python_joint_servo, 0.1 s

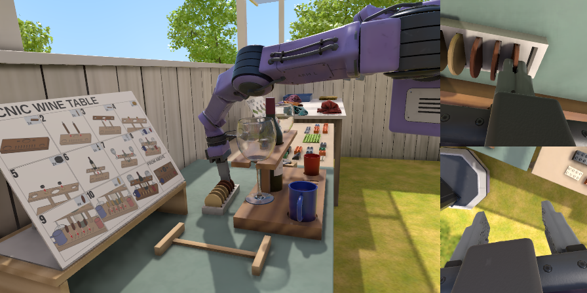R joints 153 74 46 117 -31 -106 12, 430 -297 1125, 10 18 -98, 87 -50 -1, 70. L joints 88 21 57 50 -36 -82 76, 606 208 813, -15 -9 -98, 53 -85 0, 5. Torso joints 772. Base. Camera -105 809 1153, 75 -62 -24, -64 -76 -5
right.servo_j([2.669, 1.289, 0.799, 2.046, -0.535, -1.849, 0.217])
right.gripper.move(0.070)
left.servo_j([1.528, 0.371, 0.998, 0.872, -0.631, -1.425, 1.329])
left.gripper.move(0.005)
torso.move(0.772)
base.move(0.000, 0.000, 0.000)

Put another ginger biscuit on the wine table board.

right.servo_j([2.671, 1.288, 0.799, 2.045, -0.532, -1.851, 0.218])
left.servo_j([1.554, 0.386, 1.003, 0.904, -0.630, -1.441, 1.350])
left.gripper.move(0.006)
torso.move(0.771)
